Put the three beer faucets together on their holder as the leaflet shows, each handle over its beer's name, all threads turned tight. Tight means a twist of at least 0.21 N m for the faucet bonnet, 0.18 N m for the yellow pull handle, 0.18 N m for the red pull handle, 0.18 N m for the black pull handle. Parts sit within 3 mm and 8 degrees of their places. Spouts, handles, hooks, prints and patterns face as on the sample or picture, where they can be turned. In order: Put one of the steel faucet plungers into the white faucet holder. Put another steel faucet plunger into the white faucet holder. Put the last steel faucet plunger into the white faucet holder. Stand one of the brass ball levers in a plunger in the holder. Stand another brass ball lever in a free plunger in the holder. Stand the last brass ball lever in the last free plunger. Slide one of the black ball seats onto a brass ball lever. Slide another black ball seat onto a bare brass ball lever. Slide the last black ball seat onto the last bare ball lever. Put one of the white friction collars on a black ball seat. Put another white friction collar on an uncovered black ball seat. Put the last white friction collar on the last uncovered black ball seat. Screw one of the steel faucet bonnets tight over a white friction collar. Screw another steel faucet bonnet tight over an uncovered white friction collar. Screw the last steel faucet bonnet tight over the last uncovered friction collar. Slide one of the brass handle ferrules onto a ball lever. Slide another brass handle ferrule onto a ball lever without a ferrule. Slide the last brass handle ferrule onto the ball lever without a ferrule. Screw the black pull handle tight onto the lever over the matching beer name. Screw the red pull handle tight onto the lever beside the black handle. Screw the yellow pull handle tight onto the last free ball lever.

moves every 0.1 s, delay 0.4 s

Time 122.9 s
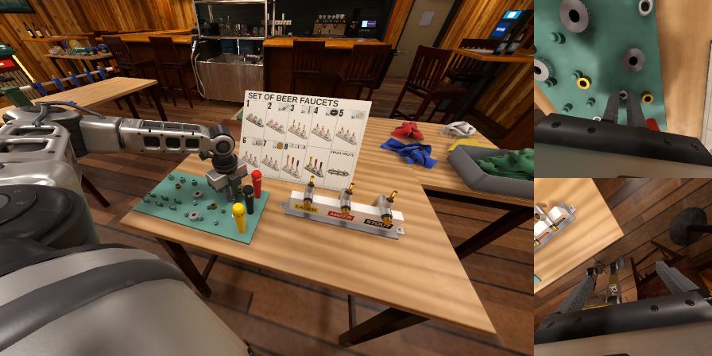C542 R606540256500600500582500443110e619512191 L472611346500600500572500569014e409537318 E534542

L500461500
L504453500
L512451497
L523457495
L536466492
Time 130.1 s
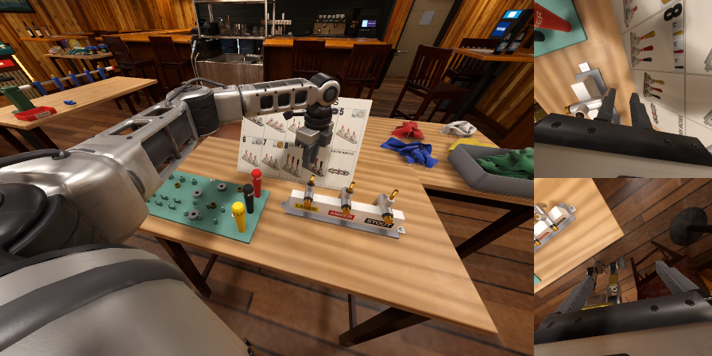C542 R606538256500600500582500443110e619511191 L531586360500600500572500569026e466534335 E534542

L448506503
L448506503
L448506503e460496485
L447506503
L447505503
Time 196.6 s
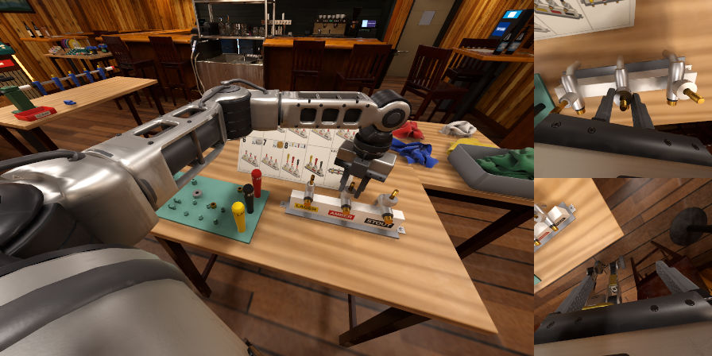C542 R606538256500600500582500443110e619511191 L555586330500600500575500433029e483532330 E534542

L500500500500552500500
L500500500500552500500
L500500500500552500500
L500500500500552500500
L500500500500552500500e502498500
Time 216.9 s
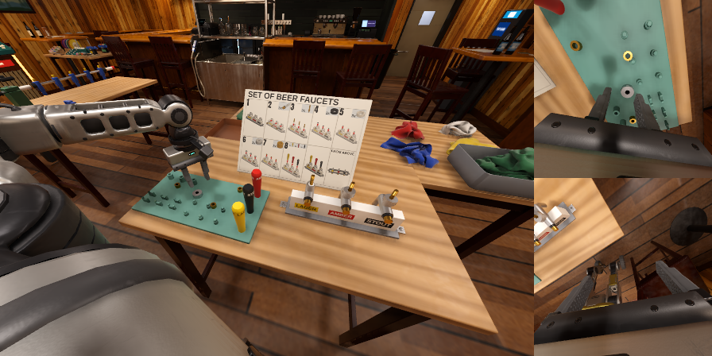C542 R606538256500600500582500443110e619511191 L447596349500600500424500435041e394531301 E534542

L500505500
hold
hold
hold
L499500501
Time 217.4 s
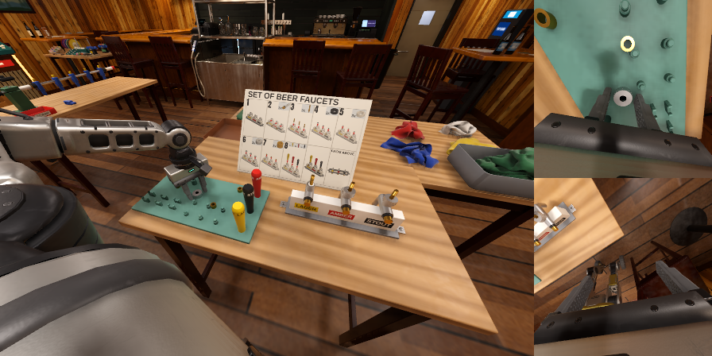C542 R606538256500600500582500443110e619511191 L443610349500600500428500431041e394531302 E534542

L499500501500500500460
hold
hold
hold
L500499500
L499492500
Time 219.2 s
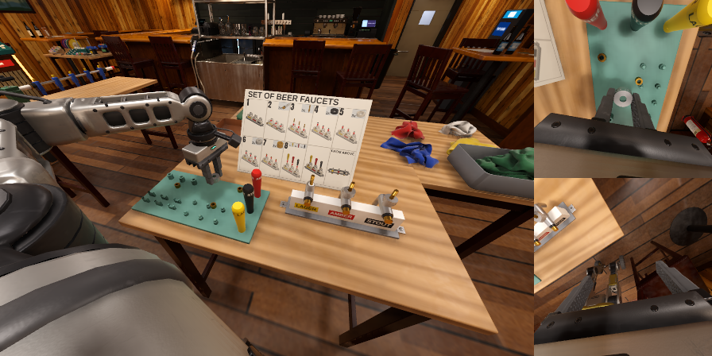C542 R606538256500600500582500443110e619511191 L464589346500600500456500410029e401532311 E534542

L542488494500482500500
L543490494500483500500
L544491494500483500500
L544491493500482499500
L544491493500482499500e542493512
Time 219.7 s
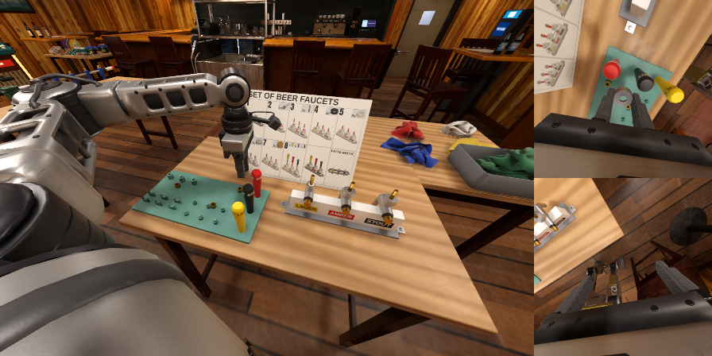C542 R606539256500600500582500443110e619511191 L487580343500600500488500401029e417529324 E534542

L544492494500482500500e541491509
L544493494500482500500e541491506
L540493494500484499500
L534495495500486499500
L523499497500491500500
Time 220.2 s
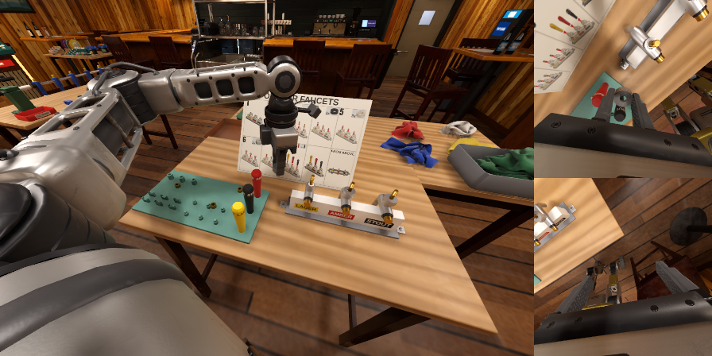C542 R606539256500600500582500443110e619512191 L511575339500600500522500402029e439527333 E534542

L512502498500495500500
L504504499
L501504500
hold
hold
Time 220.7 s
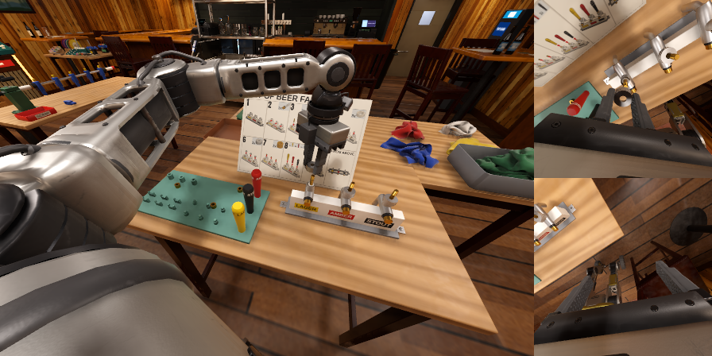C542 R606539256500600500582500443110e619511191 L530571337500600500547500412029e459524335 E534542

hold
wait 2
L500505500
L499510501
L499510501
L500508500
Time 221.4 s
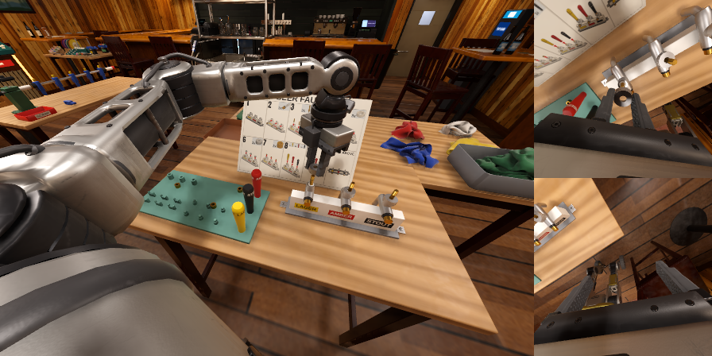C542 R606539256500600500582500443110e619511191 L532573336500600500549500413029e460524335 E534542

L501509499
L500511500
L500514500
L500516500
L500513499
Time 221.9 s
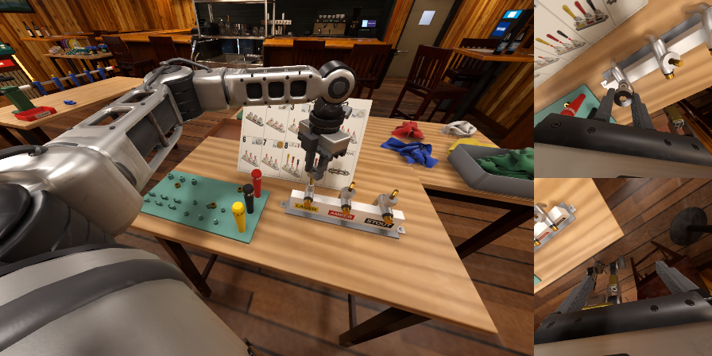C542 R606539256500600500582500443110e619511191 L531577337500600500549500413029e459526335 E534542

L500509500
L500507500
L500506500500503500500
L500503500500521500500
L500502500500541500500e500499501
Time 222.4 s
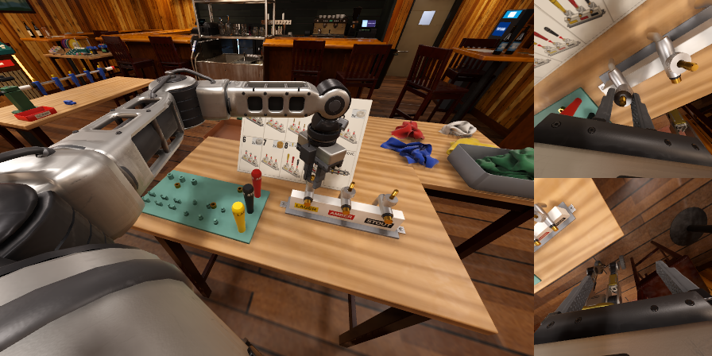C542 R606539256500600500582500443110e619511191 L531584336500600500549500413029e459530335 E534542

L500502500500549500500
L500502500500551500500
L500502500500551500500
L500502500500551500500e499499501
L500502500500551500500
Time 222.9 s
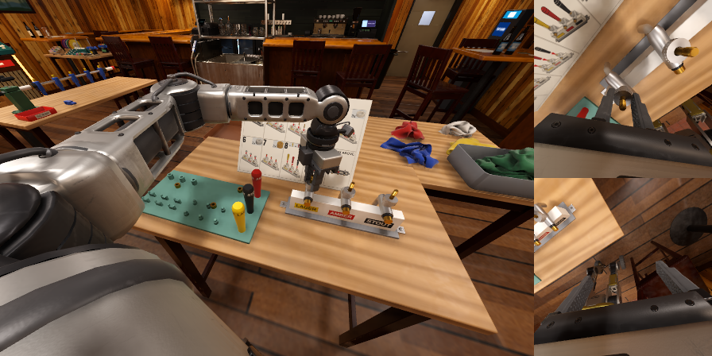C542 R606539256500600500582500443110e619512191 L531587337500600500520500402029e459531335 E534542

L500502500500551500500
L500502500500551500500
L500502500500551500500e500500501
L500502500500551500500
L500502500500551500500
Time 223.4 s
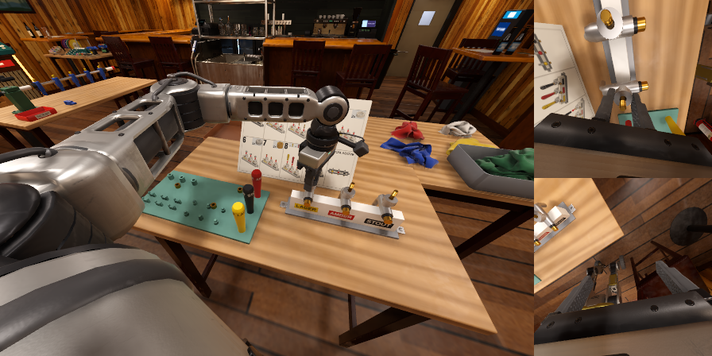C542 R606539256500600500582500443110e619512191 L531587337500600500431500428029e459531335 E534542

L500502500500551500500e500500501
L500502500500551500500
L500502500500551500500
L500502500500551500500e500500501
L500502500500551500500
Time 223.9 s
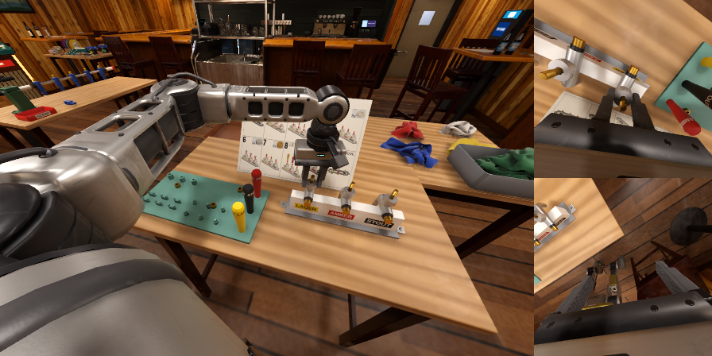C542 R606539256500600500582500443110e619511191 L531586337500600500401500515029e459531335 E534542

L500502500500547500500
L500502500500529500500
L500502500500511500500
hold
hold
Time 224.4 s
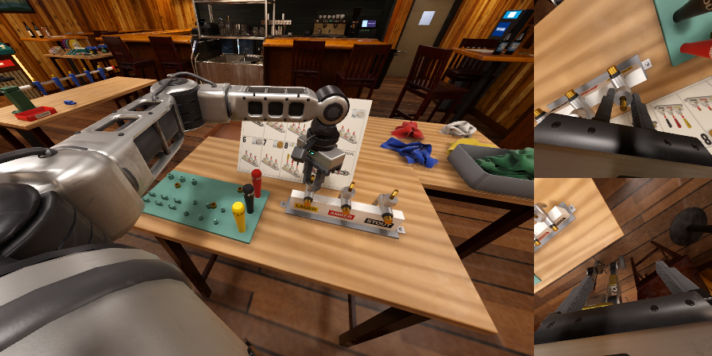C542 R606539256500600500582500443110e619511191 L532586337500600500455500590029e459531335 E534542

L500502500500500500510
L500502500500500500509
hold
hold
L500499500500496500500
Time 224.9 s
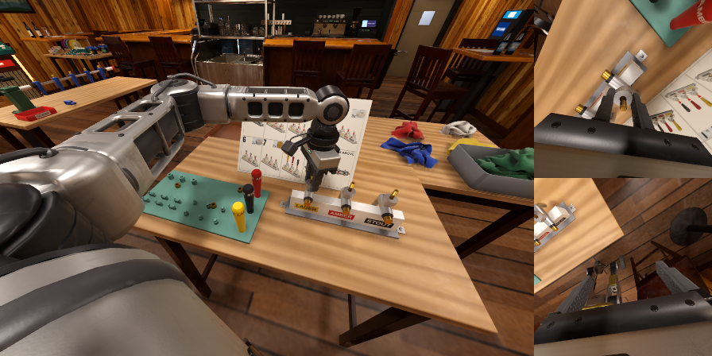C542 R606539256500600500582500443110e619511191 L532586337500600500481500598029e459531335 E534542

L500499500500477500500e500497501
L500500500500457500500
L500500500500448500500
L500500500500446500500e500499501
L500500500500446500500
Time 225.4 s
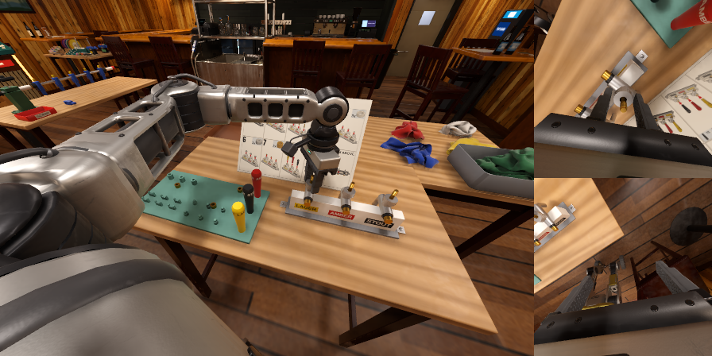C542 R606539256500600500582500443110e619511191 L532587336500600500474500597038e459531335 E534542

L500500500500446500500
L500500500500446500500e500500501
L500500500500446500500
L500499500500446500500e500499501
L500500500500447500500
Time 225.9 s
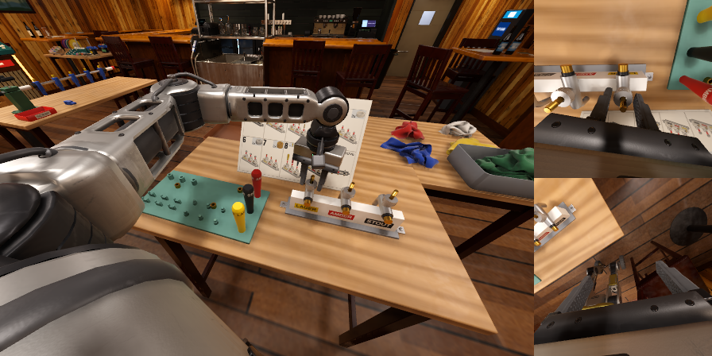C542 R606539256500600500582500443110e619512191 L532587336500600500405500532038e459532335 E534542

L500500500500447500500e500499501
L500500500500446500500
L500500500500446500500
L500500500500446500500e499499501
L500500500500446500500
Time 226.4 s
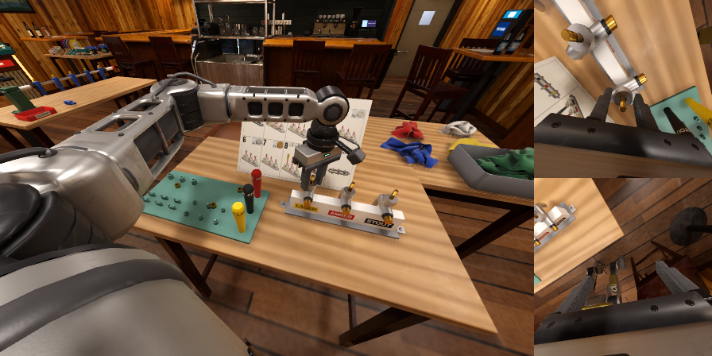C542 R606539256500600500582500443110e619511191 L532587337500600500417500444038e459531335 E534542

L500500500500446500500
L500500500500446500500e499499501
L500500500500446500500
L500499500500447500500
L500500500500447500500e499499501
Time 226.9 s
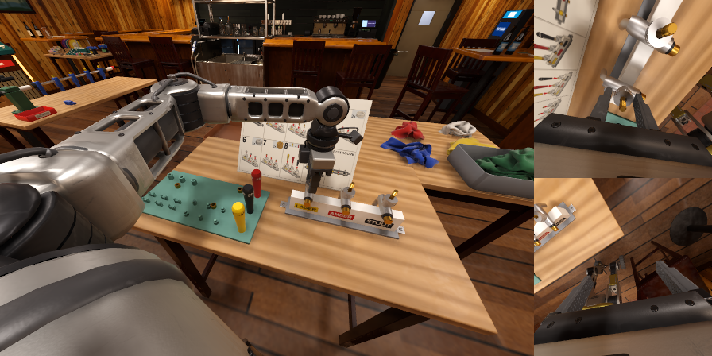C542 R606539256500600500582500443110e619512191 L531587337500600500505500400038e459531335 E534542

L500500500500446499500
L500500500500446499500
Re500501500 L500500500500446500500e500498500
L500500500500446500500
L500499500500446500500
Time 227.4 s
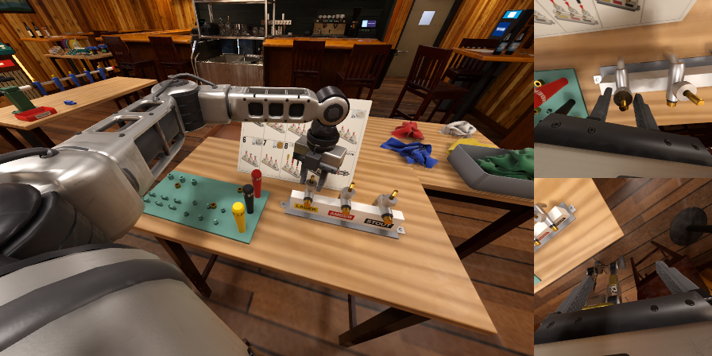C542 R606539256500600500582500443110e619512191 L531587337500600500587500452038e460531335 E534542

L500500500500446500500
L500500500500446500500e500498500
L500500500500450500500
L500500500500469500500
hold
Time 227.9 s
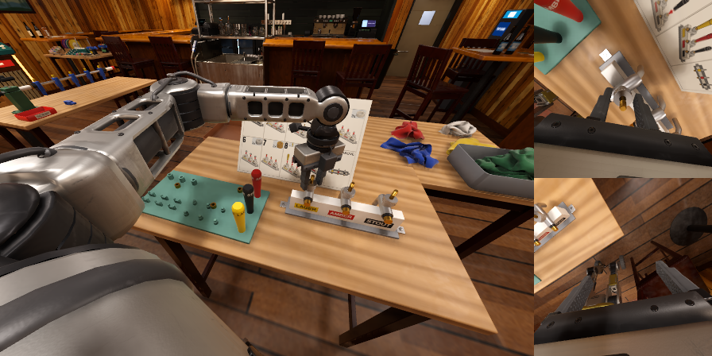C542 R606539256500600500582500443110e619512191 L531587337500600500587500550038e459531335 E534542

hold
L500500500500500500462
hold
hold
hold
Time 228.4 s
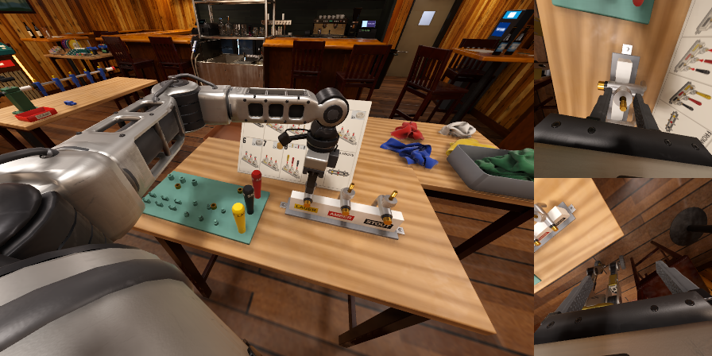C542 R606540256500600500582500443110e619512191 L531588337500600500536500593038e459532335 E534542

L500500500500504500500
L500500500500523500500
L500500500500543500500
L500500500500552500500e499498501
L500500500500553500500
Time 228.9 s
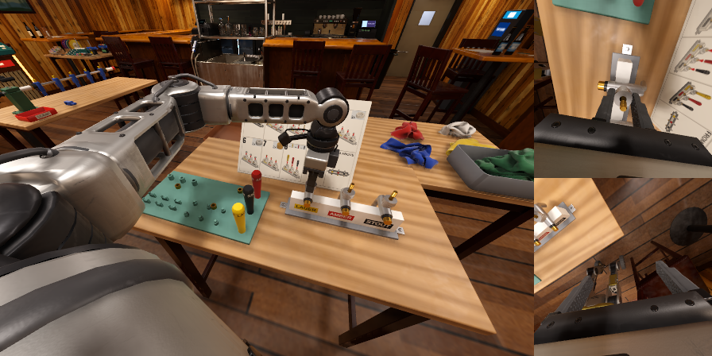C542 R606540256500600500582500443110e620512191 L531588337500600500536500593029e459532335 E534542

L500500500500554500500
L500500500500554500500
L500500500500554500500e499499501
L500500500500554500500
L500500500500554500500
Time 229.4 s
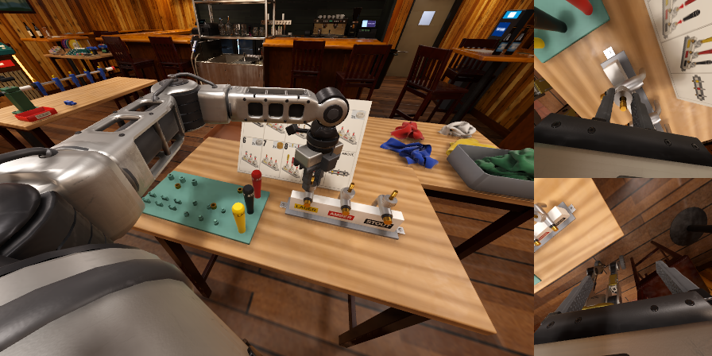C542 R606539256500600500582500443110e619512191 L531587337500600500589500545029e459531335 E534542

L500500500500554500500e500499500
L500500500500554500500
L500500500500554500500
L500500500500554500500
Re499500500 L500500500500554500500e501498500
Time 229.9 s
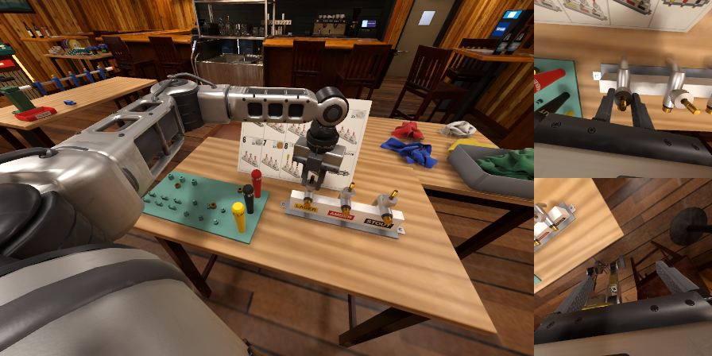C542 R606539256500600500582500443110e619512191 L531587336500600500585500447029e459531335 E534542

L500500500500554500500
L500500500500554500500
L500500500500554500500
L500500500500554500500e501499501
L500500500500553500500
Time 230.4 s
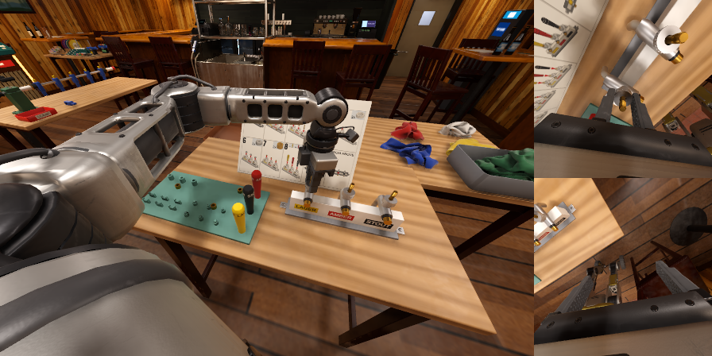C542 R606539256500600500582500443110e619511191 L531587336500600500499500400029e459531335 E534542

L500500500500553500500
L500500500500554500500e501500501
L500500500500554500500
L500500500500554500500
L500500500500554500500e500499501
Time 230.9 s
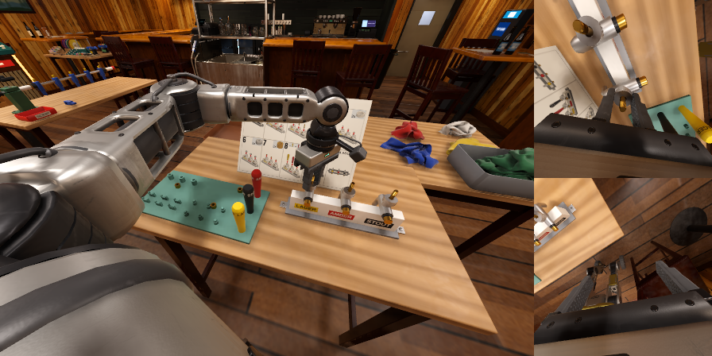C542 R606539256500600500582500443110e619511191 L531587337500600500414500448029e459531335 E534542

L500500500500554500500
L500500500500554500500
L500500500500554500500e500499501
L500500500500550500500
L500500500500532500500
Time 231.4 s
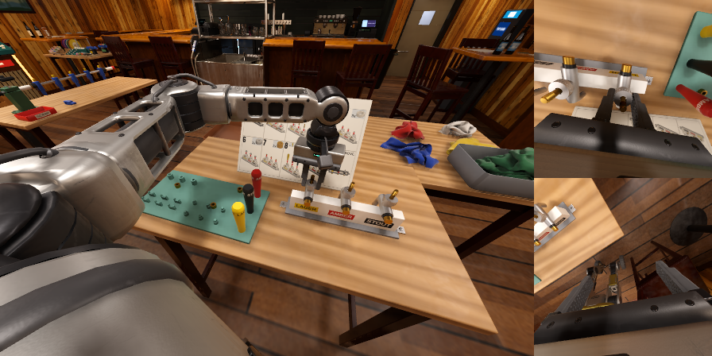C542 R606539256500600500582500443110e619511191 L531587337500600500416500555029e459531335 E534542

hold
hold
hold
L500500500500500500510
L500500500500500500509
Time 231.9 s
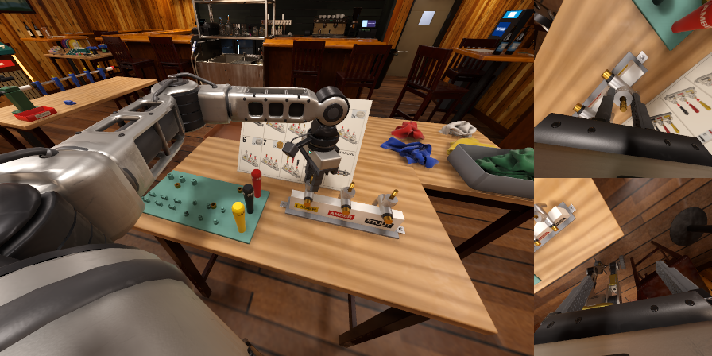C542 R606539256500600500582500443110e619511191 L531587337500600500480500598029e459531335 E534542

hold
hold
L500500500500488500500
L500500500500466500500
L500500500500451500500e499499501
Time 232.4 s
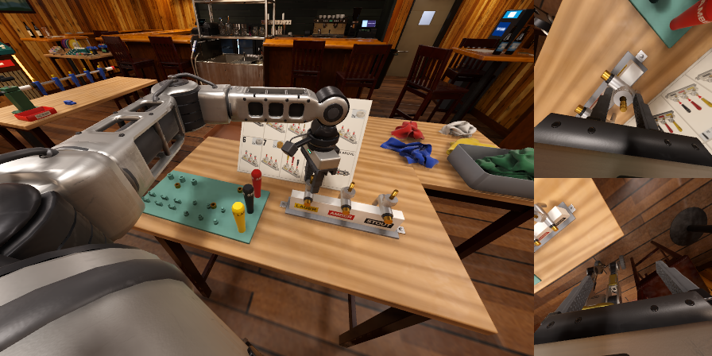C542 R606539256500600500582500443110e619511191 L531587337500600500481500598038e459531335 E534542

L500500500500447500500
L500500500500446500500
L500500500500446500500e500499501
L500500500500446500500
L500500500500446500500
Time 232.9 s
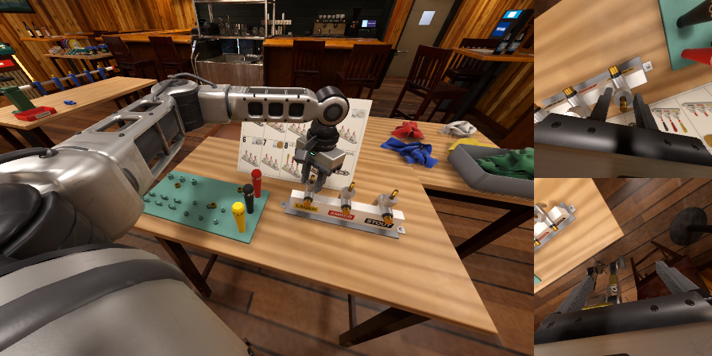C542 R606539256500600500582500443110e619511191 L531587337500600500433500574038e459531335 E534542

L500500500500446500500e500499501
L500500500500446500500
L500500500500447500500
L500500500500447500500e501499501
L500500500500446500500
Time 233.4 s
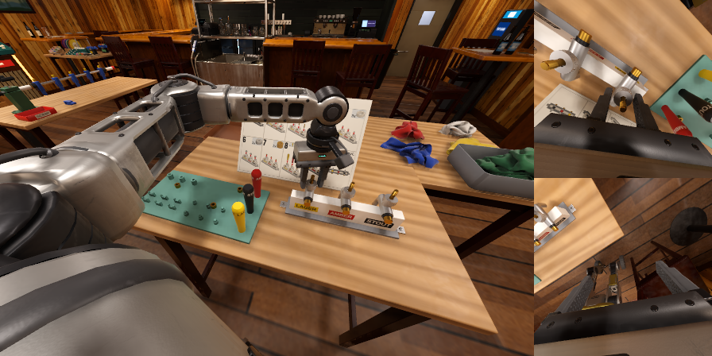C542 R606539256500600500582500443110e619511191 L532587337500600500404500471038e459531335 E534542

L500500500500446500500
L500500500500446500500e501499501
L500500500500446500500
L500500500500446500500
Re500501500 L500500500499446500500e500498500
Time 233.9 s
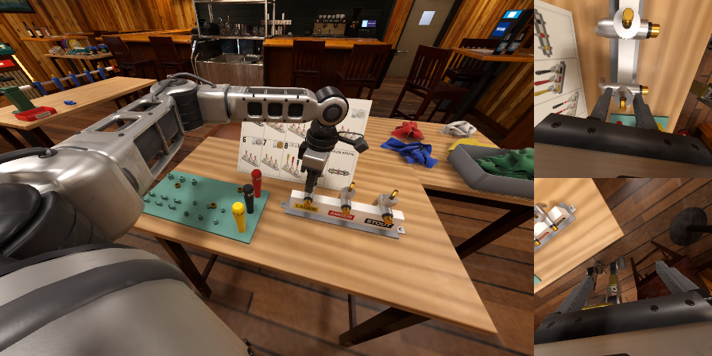C542 R606539256500600500582500443110e619511191 L532587336500600500464500407038e459531335 E534542

L500500500499446500500
L500499500500446500500
L500500500500447500500
L500500500500447500500e500500501
L500500500500446500500
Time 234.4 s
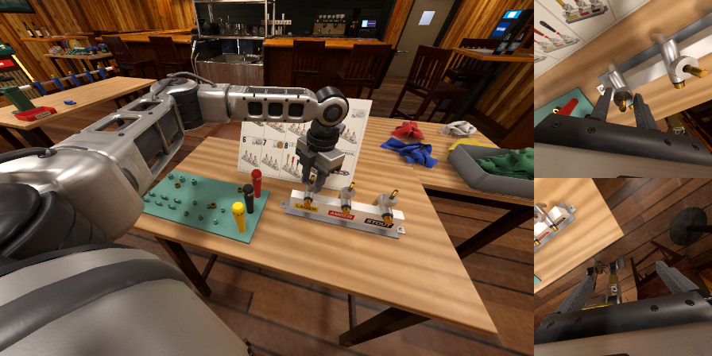C542 R606539256500600500582500443110e619511191 L531587337500600500561500421038e459531335 E534542

L500500500500446500500e500499501
L500501500500446500500
L500500500500446500500e500499501
L500500500500446500500
L500499500500446500500
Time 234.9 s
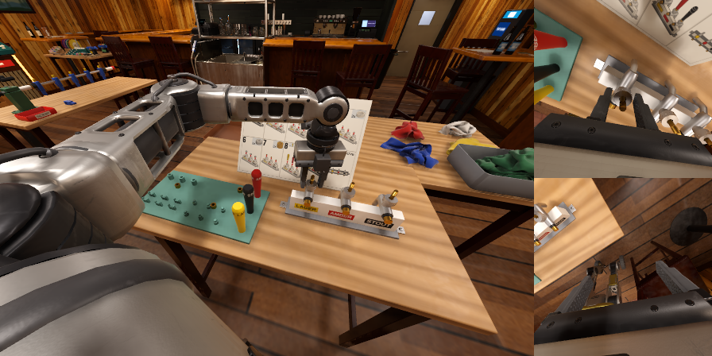C542 R606539256500600500582500443110e619511191 L531587337500600500599500511038e459531335 E534542

L500500500500459500500e499499501
L500500500500480500500
hold
hold
L500500500500501500462
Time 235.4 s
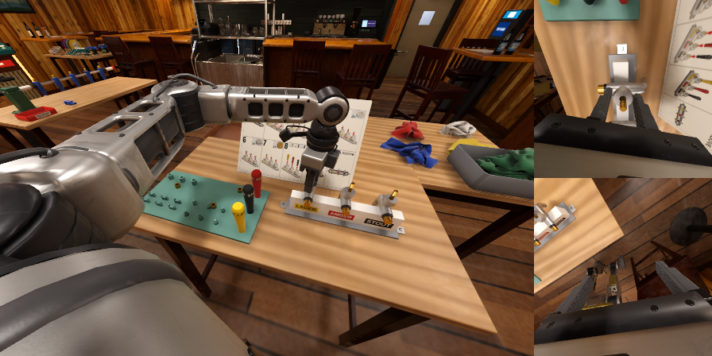C542 R606539256500600500582500443110e619511191 L531587337500600500545500589038e459531335 E534542

hold
hold
hold
L500500500500512500500
L500500500500534500500
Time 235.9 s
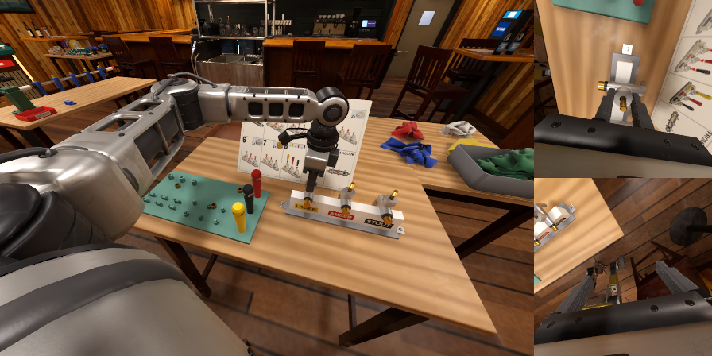C542 R606539256500600500582500443110e619511191 L531587337500600500536500593029e459531335 E534542

L500500500500549500500
L500500500500553500500e499498501
L500500500500554500500
L500500500500554500500
L500500500500554500500
L500500500500554500500e499499501
